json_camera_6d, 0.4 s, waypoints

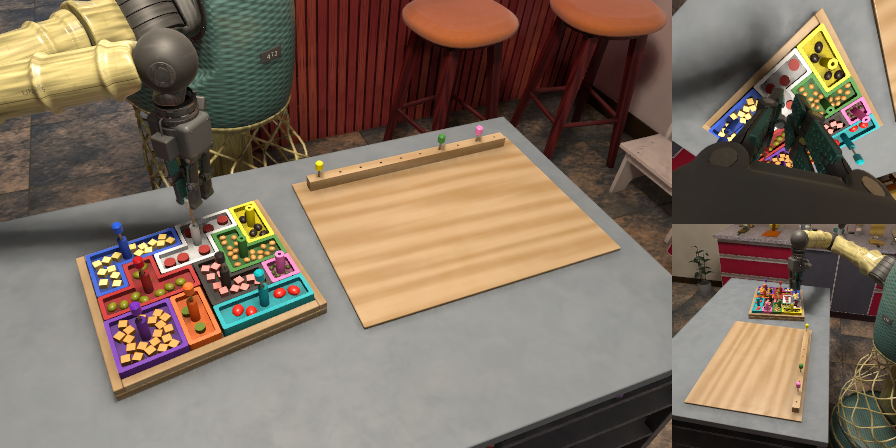R -236 -56 934, 0 74 68, 88 33 -35, 14. Base. Camera 748, 2 -73 -69
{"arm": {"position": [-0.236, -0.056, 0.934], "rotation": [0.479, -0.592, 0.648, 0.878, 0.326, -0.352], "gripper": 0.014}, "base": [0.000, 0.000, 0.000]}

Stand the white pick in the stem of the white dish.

{"arm": {"position": [-0.236, -0.048, 0.941], "rotation": [0.479, -0.592, 0.648, 0.878, 0.326, -0.352], "gripper": 0.006}, "base": [0.000, 0.000, 0.000]}
